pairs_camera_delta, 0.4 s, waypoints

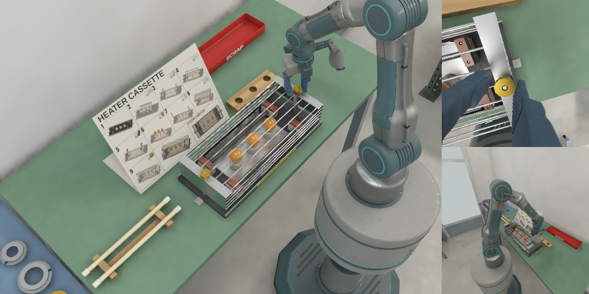R 273 -200 1629, 14 54 83, 95 -31 5, 38. Base. Camera 1347, -2 -58 -82

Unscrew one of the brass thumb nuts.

position x=-1 y=+12 z=-10 rotation rx=+1.0 ry=+31.1 rz=+44.5 | base forward=+0 left=+0 turn_left=+0.0
